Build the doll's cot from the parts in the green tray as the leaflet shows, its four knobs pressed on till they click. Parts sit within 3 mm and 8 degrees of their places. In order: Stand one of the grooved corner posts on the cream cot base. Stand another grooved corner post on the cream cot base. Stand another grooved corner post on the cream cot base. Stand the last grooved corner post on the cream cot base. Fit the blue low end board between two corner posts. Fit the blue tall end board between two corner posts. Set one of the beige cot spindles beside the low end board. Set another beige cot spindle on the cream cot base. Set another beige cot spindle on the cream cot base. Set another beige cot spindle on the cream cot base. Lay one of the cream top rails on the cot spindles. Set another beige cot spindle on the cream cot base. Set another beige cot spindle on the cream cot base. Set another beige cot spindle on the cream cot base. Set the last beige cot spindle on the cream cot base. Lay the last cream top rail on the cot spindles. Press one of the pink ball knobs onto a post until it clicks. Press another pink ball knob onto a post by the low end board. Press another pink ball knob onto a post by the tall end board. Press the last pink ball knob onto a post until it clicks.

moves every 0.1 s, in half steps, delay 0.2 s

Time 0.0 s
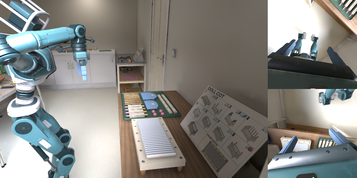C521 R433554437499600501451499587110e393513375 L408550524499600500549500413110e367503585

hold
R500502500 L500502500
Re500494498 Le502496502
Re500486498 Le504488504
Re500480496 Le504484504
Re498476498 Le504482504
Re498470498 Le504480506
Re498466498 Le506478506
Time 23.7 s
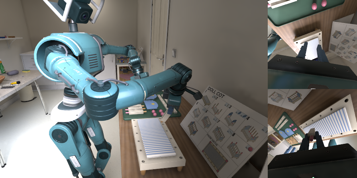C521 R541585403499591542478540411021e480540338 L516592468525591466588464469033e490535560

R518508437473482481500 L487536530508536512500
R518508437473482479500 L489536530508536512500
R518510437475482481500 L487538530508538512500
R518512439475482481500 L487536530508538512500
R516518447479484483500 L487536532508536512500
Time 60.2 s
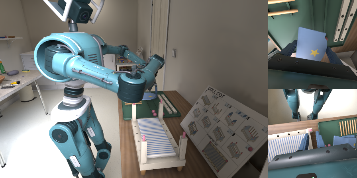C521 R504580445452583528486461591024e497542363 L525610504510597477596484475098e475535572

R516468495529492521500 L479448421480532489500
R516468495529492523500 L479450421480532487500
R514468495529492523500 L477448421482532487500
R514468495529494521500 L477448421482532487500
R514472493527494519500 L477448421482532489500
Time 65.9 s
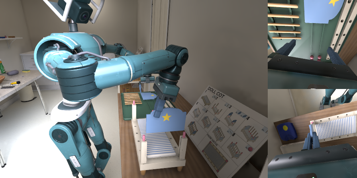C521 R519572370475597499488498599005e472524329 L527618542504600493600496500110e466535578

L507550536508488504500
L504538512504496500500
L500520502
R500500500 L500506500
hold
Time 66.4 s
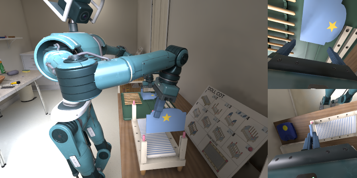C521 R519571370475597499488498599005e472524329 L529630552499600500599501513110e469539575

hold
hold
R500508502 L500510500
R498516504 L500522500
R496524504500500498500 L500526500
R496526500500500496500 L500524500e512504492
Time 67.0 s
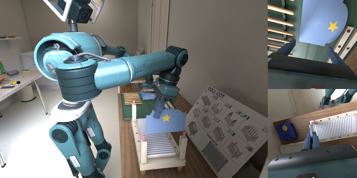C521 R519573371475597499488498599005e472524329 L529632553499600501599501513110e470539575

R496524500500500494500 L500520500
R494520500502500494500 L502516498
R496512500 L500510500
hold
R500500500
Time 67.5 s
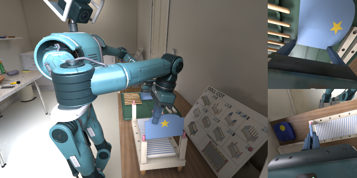C521 R518579371479598500488498599005e469526328 L529638552499600501599501513110e472541573

L500500500500498500460
L500500500500498500460
R500500500 L500500500500500500460
L500500500500502500490
L500500500500500500490
L500500500500500500490
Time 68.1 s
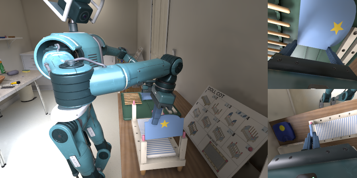C521 R518579371479598500488497599005e469526328 L529638553499600501599501514099e472541573

hold
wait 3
R500500500498500500500
R500502500
R500504500
R500506500
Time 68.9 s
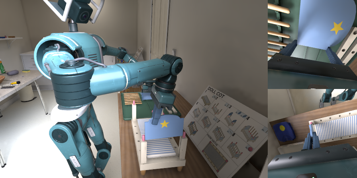C521 R518579371479598499488498599005e469526328 L529638553499600501599501513099e472541573

R500508500
R500508500
R500508498
R500510498
R500510500
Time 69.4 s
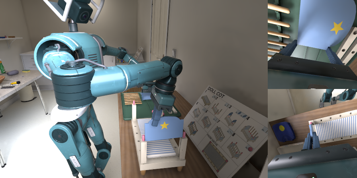C521 R518581371479598499488498599005e469527328 L529638553499600501599501513099e472541573

R500508500
hold
hold
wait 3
R504510502500500504500
R506522502500500508500
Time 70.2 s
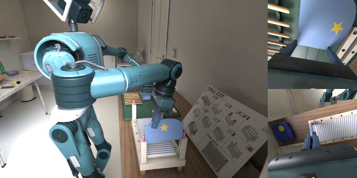C521 R518583371479598499488498599005e469527328 L529638553499600501599501513099e472541573

R506536502
R504546500500500504500
R500556500
R500562500500500500500
R500560500
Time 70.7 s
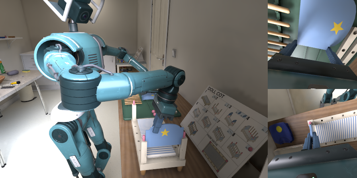C521 R519590371475597499488498599005e472530330 L529638553499600501599501513099e472541573

R500554500
R500544500
R500530500
R500514500
hold
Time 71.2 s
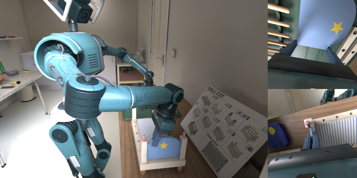C521 R519605371474597499488498599005e473536331 L529638553499600501599501513099e472541573

hold
R500500500500500500519
hold
hold
hold
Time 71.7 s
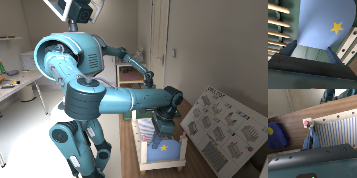C521 R519606371475597499488498599011e473536331 L529638553499600501599501513099e472541573

R500498500 L500498500
R500482500e500488498 L500482500
R500462500e502480498 L500460496
R500442504502500502500 L495440482496506498500
R500432514504500504500 L489432464492514496500
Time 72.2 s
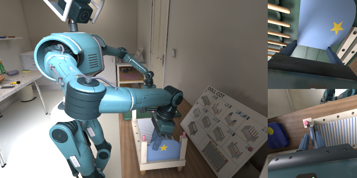C521 R519605371475597499488498599024e473535331 L529637552499600500599501513099e471540574

R501438542514502510500 L484438441488522496500
R501454572523502517500 L479448421482528493500
R503462586529502521500 L477454413480530491500
R503464590529502521500 L475456413480530491500
R501464588529502521500 L475454413480530493500
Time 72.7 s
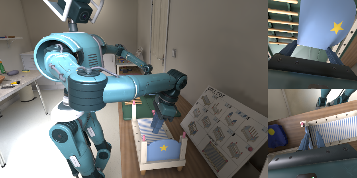C521 R519590380468594509490487599024e476531333 L526621540503600492600497499099e466535578

R501464588529502521500e535508535 L475454411480530493500
R503462588529502521500e535504537 L475454411480530491500
R505460588529502521500 L475454413480530491500
R503460588529504521500 L475452413480530491500
R503462588529504521500 L473452413482530491500
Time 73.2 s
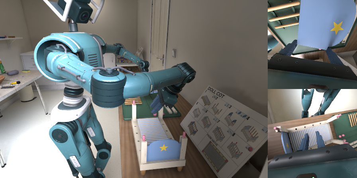C521 R520580403451581533496460592024e486533342 L520609517505596473595487473099e464533579

R503462586529502521500 L473454413482532491500e522492491
R503460584529502521500 L473454413480532491500
R503462580529504519500 L473452413480530491500
R503466572525504517500 L473452413480530491500
R502474552518502513500 L473452413480530491500
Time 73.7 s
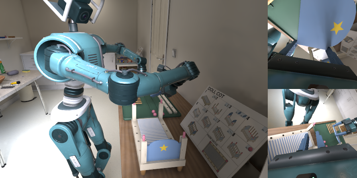C521 R521569426439558554508437578024e494538354 L513597494503589455582473450099e468532577

R503484534512500508500 L473452415480530491500
R501492516 L471452413480530491500
R500498506 L471452415480530491500
R500500500502502500500 L473456421482528491500
Re498494496 L476460429484526491500e543500466
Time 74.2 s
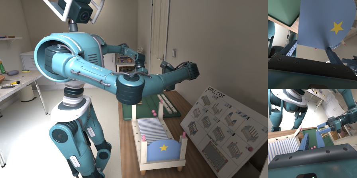C521 R522563438434543562516428567024e497541362 L506584471495580440564457436099e477534571

L482470445488520494500
L487480466492512496500
L495490484494506498500
hold
hold
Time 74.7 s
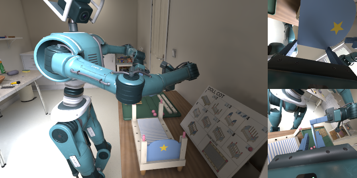C521 R522562438435542563517427566024e497540361 L500575454486572432546445431099e487535563

hold
hold
R486508509
R473516521500500498500
R465520529
R467520529
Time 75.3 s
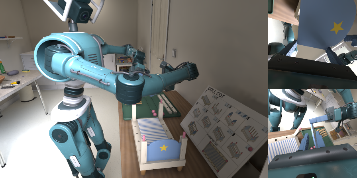C521 R521563439435542563517427567024e497541361 L500575454486572432546444431099e487535563

R471520525
R479516519
R488508512
hold
hold
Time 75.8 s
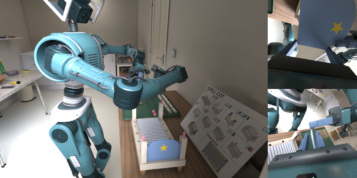C521 R513568446435543563517427567024e495545360 L500575454486572432546444431099e487535563

R500500498500500500476
hold
R500500500
hold
hold
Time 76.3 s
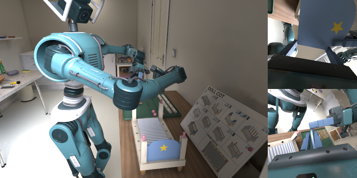C521 R513568446435543563517427567010e495545360 L500575454486572432546444431099e487535563

hold
L500498500500500500511
hold
hold
R500498500
L500498502
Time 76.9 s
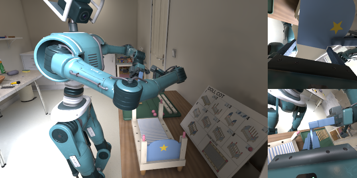C521 R513569446435543563517427567005e495545360 L500574454486572432546444431110e487535563

R500496500494500496500 L502486514
R498494502488500492500 L505476528
R496492502482498487500 L506482552506502500500
R494490502477498483500 L506500570510506502460
R496488502473498479500 L503532582516512503460
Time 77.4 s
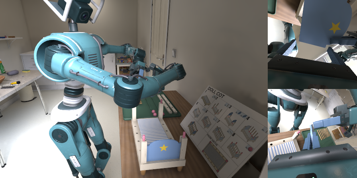C521 R513568446437549560514431571005e496543360 L501571458486572432546444431110e485534565

R496486502471498479500 L499562586520514503460
R496486502471498479500 L497574588524514505460
R496484502471496479500e513446516 L497576588524514505460e475502515
R496484502471496479500e511444520 L499576588524516503460e480500513
R496484500471498479500 L499576590524516503460e484502509
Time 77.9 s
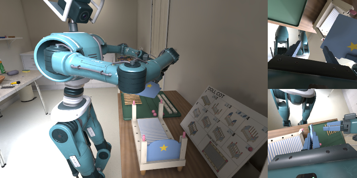C521 R511565447446573542501450587005e499532362 L501583480477582447539458418073e476534572

R494484500471498479500 L499574590524516503462
R496482500471498479500 L499572590524514503500
R496482500471498479500 L497574590524514503500
R498482502471498479500 L497574590524516503500
R498490500473498481500 L499572588524516503500
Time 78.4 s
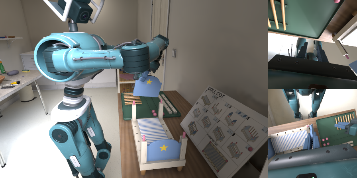C521 R509560447461590518491477597005e502519368 L500603504468590469528478407028e471535575

R498500500477498483500 L499572586524514503500
R498514500486498490500 L499572578522512503500
R498524500 L502570564518510503500
R500520498 L501558536512506500500
R500508500500500500500 L502540512
